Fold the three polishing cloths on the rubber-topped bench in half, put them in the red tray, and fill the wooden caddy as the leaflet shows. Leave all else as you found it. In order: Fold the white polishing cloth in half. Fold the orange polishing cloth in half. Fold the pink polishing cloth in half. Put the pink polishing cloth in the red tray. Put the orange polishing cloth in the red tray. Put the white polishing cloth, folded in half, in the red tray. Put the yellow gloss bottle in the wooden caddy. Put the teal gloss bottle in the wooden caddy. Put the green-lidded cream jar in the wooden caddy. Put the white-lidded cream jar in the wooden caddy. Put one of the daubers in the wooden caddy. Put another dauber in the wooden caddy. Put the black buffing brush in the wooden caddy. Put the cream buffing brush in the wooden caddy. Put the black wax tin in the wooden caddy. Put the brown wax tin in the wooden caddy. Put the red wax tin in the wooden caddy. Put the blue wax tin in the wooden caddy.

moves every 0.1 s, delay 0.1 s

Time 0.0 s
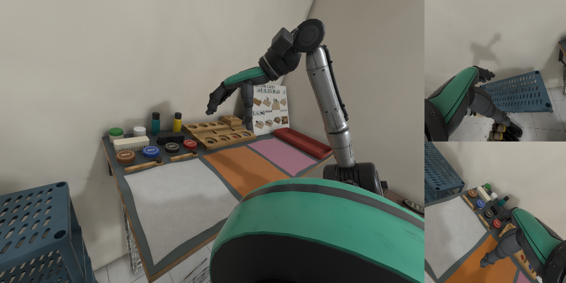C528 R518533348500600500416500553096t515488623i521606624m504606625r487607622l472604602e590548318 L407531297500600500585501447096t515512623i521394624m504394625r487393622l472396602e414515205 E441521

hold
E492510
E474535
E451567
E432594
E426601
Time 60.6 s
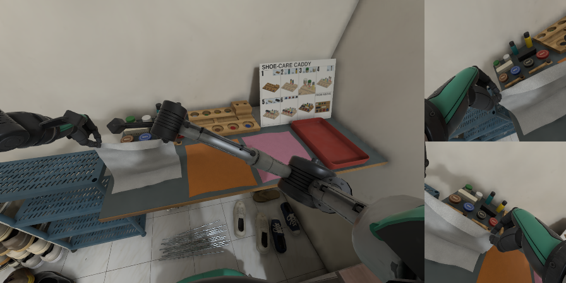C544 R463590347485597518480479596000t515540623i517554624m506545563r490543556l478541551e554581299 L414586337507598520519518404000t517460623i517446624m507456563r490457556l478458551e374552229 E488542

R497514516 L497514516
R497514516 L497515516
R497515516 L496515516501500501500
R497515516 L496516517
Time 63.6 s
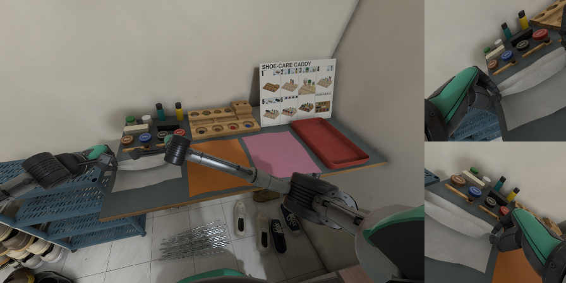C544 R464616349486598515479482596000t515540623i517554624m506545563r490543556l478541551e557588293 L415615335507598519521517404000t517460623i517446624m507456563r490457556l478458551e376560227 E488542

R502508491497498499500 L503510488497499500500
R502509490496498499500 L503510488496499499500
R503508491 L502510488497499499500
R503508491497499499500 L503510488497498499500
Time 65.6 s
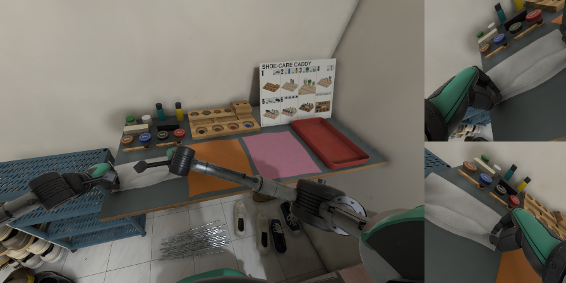C544 R466624339487599506475491596000t515540623i517554624m506545563r490543556l478541551e561590290 L417624324508599511525508404000t517460623i517446624m507456563r490457556l478458551e375559223 E488542

R501501498
hold
hold
hold
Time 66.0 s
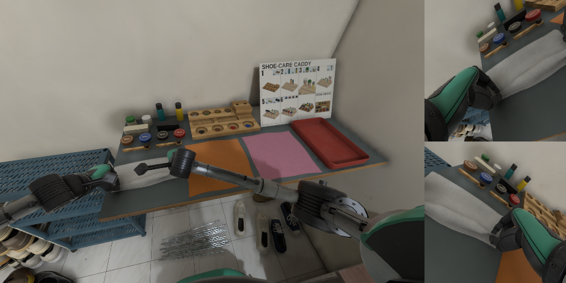C544 R466624339488599506475491596000t515540623i517554624m506545563r490543556l478541551e561590290 L417624323508599511525508404000t517460623i517446624m507456563r490457556l478458551e375559223 E488542

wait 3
R500499499t501510496i501491496m500500501r500499501 Lt500490496i502509496
R500499498t500499500i500501500m500498503r500500503l501499503 L500499499t499501499i500498499m500500502r500502504l501502502
R501500497t500486501i499513501m500500506r500496506 L501499497t498514501i498486501m500501508r500503508l501502506
R501500497t500481502i499517502m500499506r500498505l501498506 L501500496t498519502i498482502m500501510r500502506l501502507
R501500497t500483501i499516501m500500505r500499503l500499505 L501500496l500501505
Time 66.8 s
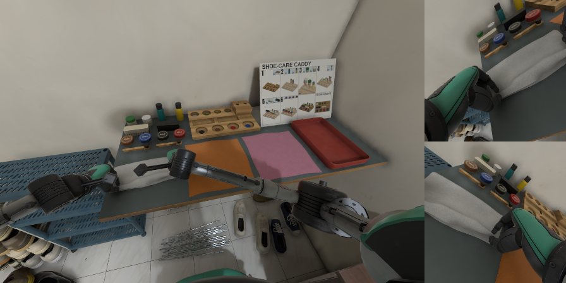C544 R466624338488599506475491596004t515534623i516561624m506544567r490541560l479540554e561591289 L418624323508599511525508404004t515466623i516439624m507456568r490460562l479460555e375559223 E488542

R501499497i499508501m500500502r500500502 L501500497m499500504r500500502l500501503
R501499496t500497500m500500502r500500502l500500502 L501499497r500500502
R501499496m500500504r500500502 L501499496m500500501r500500502
R501499496r500500502l500500501 L501499496r500500502
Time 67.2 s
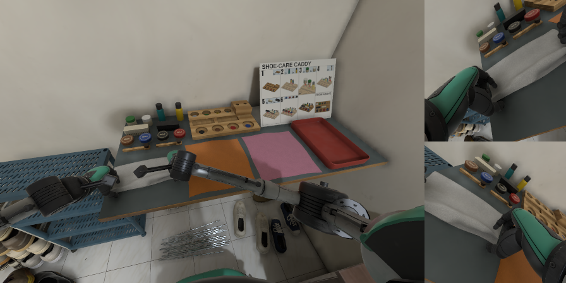C544 R467624336488599506475491596023t515521624i515573626m506543572r490540564l479539559e562591289 L418624321508599511525508404022t515479625i515428626m506457574r490460565l479461559e375558222 E488542

R501499497r500500502 L501500496
R501500497 L501500497
R501500497 L501500497
R501500497 L501499497
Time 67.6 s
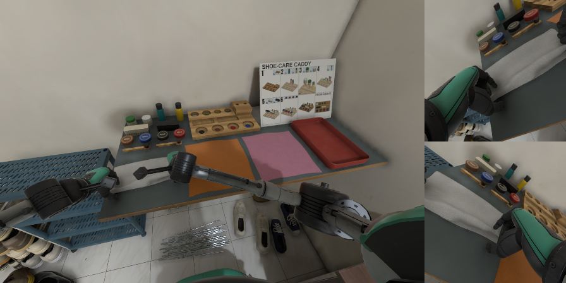C544 R467624335487599506475491596023t515521624i515573626m506543574r490540566l478539559e563591288 L418624320508599511525508404023t515479625i515427626m506457574r490460566l479461559e375558221 E488542

hold
L501499499
hold
hold
R500495499t500495500i500504500 L500495500t500504500i500495500
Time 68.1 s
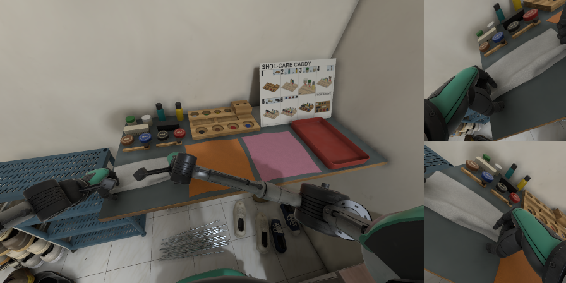C544 R467624335488599506475491596023t515521624i515573626m506543574r490540566l478539559e563591288 L418624319508599511525508404023t515479625i515427626m506457574r490460566l479461559e374557221 E488542

R501489499t500490500i500510500 L501490500t500510500i500490500
R502483500t500485500i500515500 L501483500t500515500i500485500
R503481501t500485500i500514500 L502481500t501515500i500486500
R505483501t500490500 L504483501
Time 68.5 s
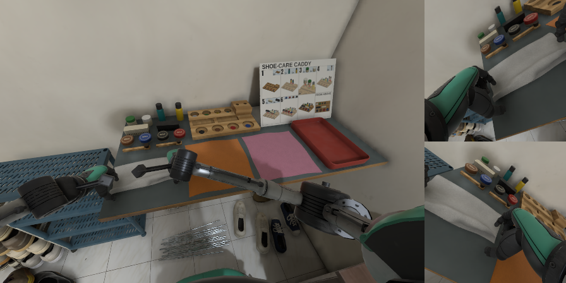C544 R468619335487599506475491596044t515507625i515587626m506543574r490540566l478539559e563590289 L419619319508599511525509404043t515493625i515413626m506457574r490460566l479461559e374555220 E488542

R508488502e506494505 L507488502499501500500
R515493502499501499500 L514493503
R523495502498501499500 L522495504498501500500
R534497502497501500500 L533497505498501500500t499500500
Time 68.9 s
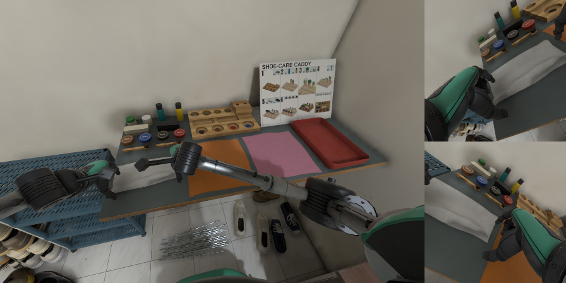C544 R472615335488599505476492597050t515502625i515591626m506543574r490540566l478539559e565589290 L423615320508599510524508403050t516498625i515409626m506457574r490460566l479461559e374556222 E488542

R542498502497501500500 L540496506498501500500
R549498503498502500500 L547497507498501499500e515527531
R553497503498502499500 L551497508498501499500
R556498503498501499500 L553498508498502500500
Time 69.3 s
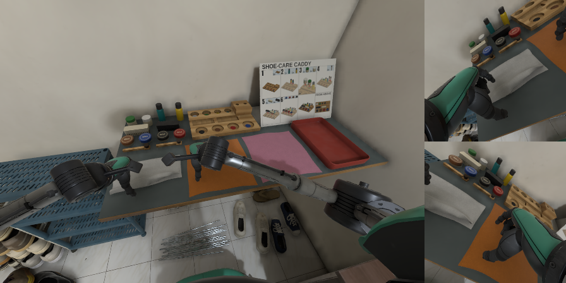C544 R492614336488599502478495597050t515502625i515591626m506544574r490540566l478539559e584586286 L442614323509599506523504403050t515498625i515409626m506457574r490460566l479461559e381568235 E488542

R556498502498501499500e551476483 L554498508
R555499502498501499500 L553498508499501500500
R552499502497501499500 L551499507498501499500
R547499502497501500500 L546499506e531514531
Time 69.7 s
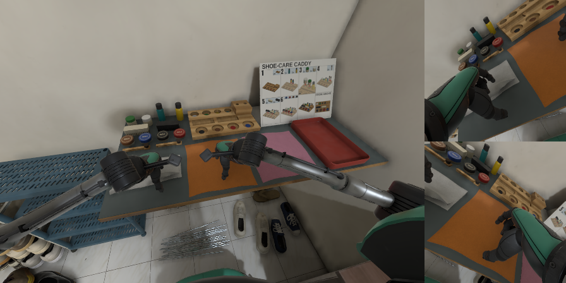C544 R511613336489599500479497598050t515502625i515591626m506544574r490540566l478539559e599578280 L461613325510599504521502402050t515498625i515409626m506457574r490460566l479461559e390577246 E488542

R541500502498501500500 L540500505498501500500
R533502501 L533502504499501500500
R528506500499501499500 L528506503
R524512500 L524512502
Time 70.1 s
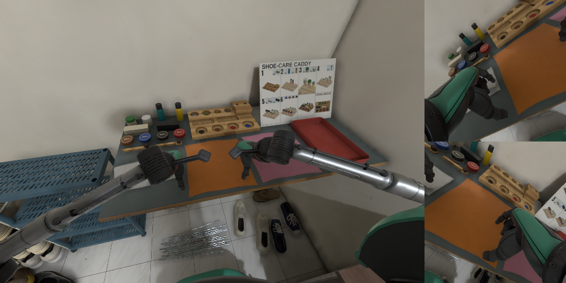C544 R527614337489599498480499598050t515502625i515591626m506544574r490540566l478539559e612567272 L476614327510599502520500402050t515498625i515409626m506457574r490460566l479461559e402582257 E488542

R521516500 L521516502
R516516500 L517515501
R511512500 L511511501
R505506500 L506506500
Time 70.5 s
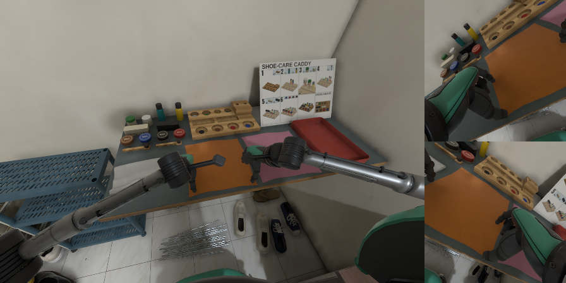C544 R535620337490599498480500598050t515502625i515591626m506544574r490540566l478539559e617560268 L484620328510599502520500402050t515498625i515409626m506457574r490460566l479461559e410586260 E488542

hold
hold
L499500500
hold
R501501500 L500501500
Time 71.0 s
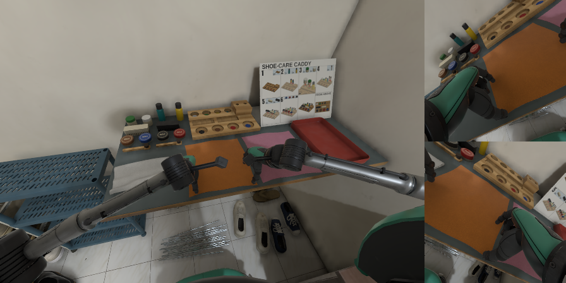C544 R535621337490599498480500598050t515502625i515591626m506544574r490540566l478539559e617560268 L485621328510599502520500402050t515498625i515409626m506457574r490460566l479461559e411586260 E488542

R501504501 L499504500
R501507502 L499507501
R500508503 L499508502
R500508502 L500508502
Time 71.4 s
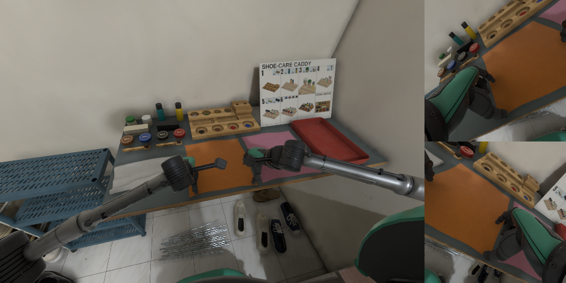C544 R536623337490599498480500598050t515502625i515591626m506544574r490540566l478539559e617561268 L485623328510599502520500402050t515498625i515409626m506457574r490460566l479461559e410587260 E488542

R500508501 L500507501
R500506500 L499506500
R500505500 L500505499
R500503500 L500504499
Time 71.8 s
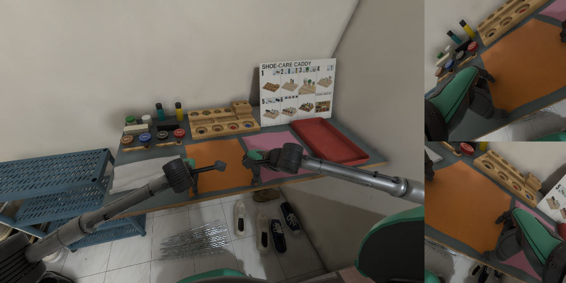C544 R536626338490599498480500598050t515502625i515591626m506544574r490540566l478539559e616563267 L484626328510599502520500402050t515498625i515409626m506457574r490460566l479461559e411587259 E488542

R500502500 L500503500
R500502500t500504500i500499500 L500502500
Rt500509500i500493500m500500497r500500498l501500498 Lt500494500i500507500m500500499r500500499l500500499
R500502500t501513500i501488500r500500497 Lt501488500i501513500m500500497r500500497l501500497
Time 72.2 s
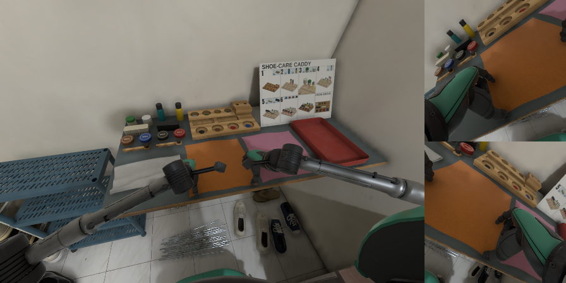C544 R536626338490599498480500598047t515505625i515590626m506544574r490540565l479539559e616563268 L485626329510599502520500402050t515497625i515409626m506457574r490460566l479461559e411588259 E488542

Rt500510500i500490500m500500497l501500497 Lt501485500i501516500
Rt500506500m500500497r500500497 Lt501489500i501512500m500500497r500500497
Rm500500497r500500497l500500498 Lm500500497r500500497l501500497
Rt500502500i501496500m500500497l500500498 Lt500497499i500507499m500500497
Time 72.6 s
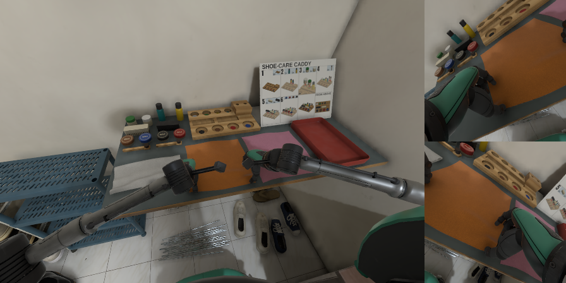C544 R536626338490599498480499598038t515512625i515586626m506544569r490540561l479539556e616563268 L485626329510599503520501402033t516485625i516418626m506456570r490460562l479461556e411587259 E488542

Rt500501500i501497500r500501498l500501498 Lt500498499i500505499m500500497r500500497l500500498
Ri501496500r500501500l500501500 Lt500498499i500506499r500499498l500499499
Rt500506500i501491500l500501500 Lt500493499i500510499m500499498
Rt500509499i501489499m500501498r499501498l500501499 Lt500492499i501511499m500500497r500499498l500499499
Rm500500497l500501498 Lt500492499i501511499m500500497l500499498
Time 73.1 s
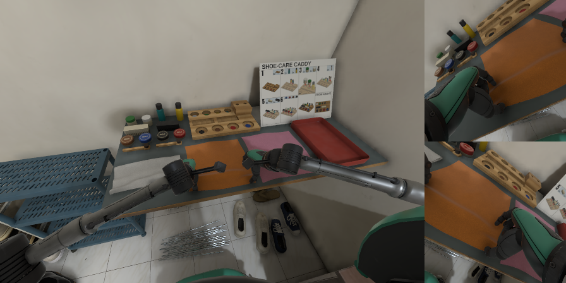C544 R536626338490599498480499598037t516512625i515584626m507544568r490541561l479541555e616563268 L485626329510599503520501402027t516481624i515423625m507456567r491459559l479460554e411588259 E488542

Rt500509499i500489499m500500497 Lt500493499i501509499m500500497r499499498
Rt500508499i500490499m500500497r500501498l500501498 Lt500494499i500508499m500499498
Rt500507499i500490499m500501498r500501498 Lt500495500i500507500r499499498l500499499
Rt500506499i501490499l500500498 Lt500496500i500506499
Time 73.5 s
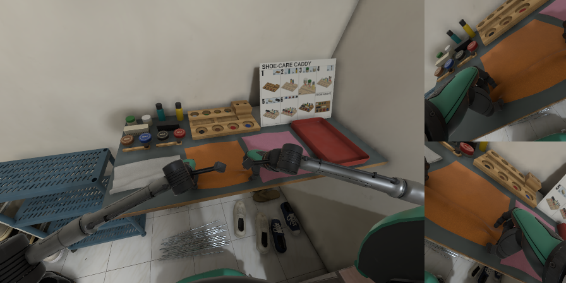C544 R536626338490599498480499598022t516523623i516575625m507544564r490542557l478542552e616563267 L485626328510599502520500402015t516473623i516432624m507456563r490459557l479459552e411588259 E488542

Rt500506499i501491499r500501499 Lt500496500i501506499r500499499
Lt500495500i501507499r500499499
Rt500504500i500493499
Rt500504500i500494499 Lt499495499i500504500
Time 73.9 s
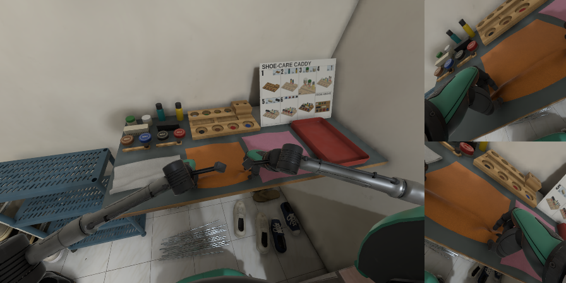C544 R536626338490599498480500598013t516529622i516568624m507545563r490543556l478542551e616563268 L485626328510599502520500402008t516470623i517439623m507455563r490458556l478458551e411588259 E488542

Rt500504500i500494499 Lt500494499i500504500
Rt500504499i501494499
Rt500504499 Lt499495499i500504499
Ri500496499 Lt499496500i500505499
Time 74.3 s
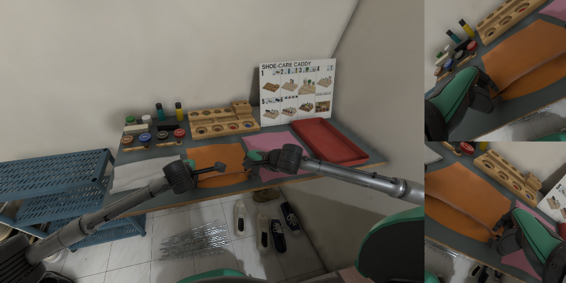C544 R536626338490599498480500598007t516532623i516563623m507545563r490543556l478542551e616563268 L485626328510599502520500402002t517465622i516441624m507455563r490457556l478458551e411588259 E488542

Rt500504500i500497500 Lt499496500
Ri500497500
Ri500496500 Lt500495499i501506499
Rt500507498i501493498 Lt500493498i501509498
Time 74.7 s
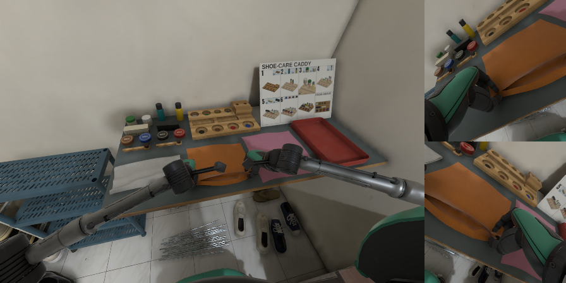C544 R536626338490599498480500598004t516535623i516562624m507545563r490543556l478542551e616563268 L485626328510599502520500402000t516463623i516442624m507455563r490457556l478458551e411588259 E488542

Rt500511497i501488497 Lt500489496i502513496
Rt500511497 Lt500487496i502513495
Ri501491497 Li502513495
Rt500508497i501491497
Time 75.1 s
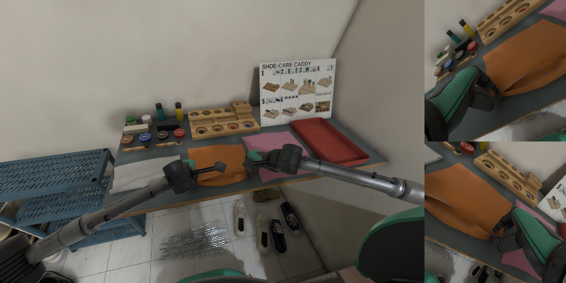C544 R536626338490599498480500598000t516540622i516557623m507545563r490543556l478542551e616563268 L485626328510599502520500402000t517462623i516445624m507455563r490457556l478458551e411588259 E488542

Rt500508497 Lt500487496
Ri502490497 Li502513495
Rt501508497 Lt500487495i502514495
Rt501509497i502489496
Lt500487495
Rt500510497 Lt500486495
hold
R500499500 L499500500e498497502
R500495501 L499497501500500500500i502514494
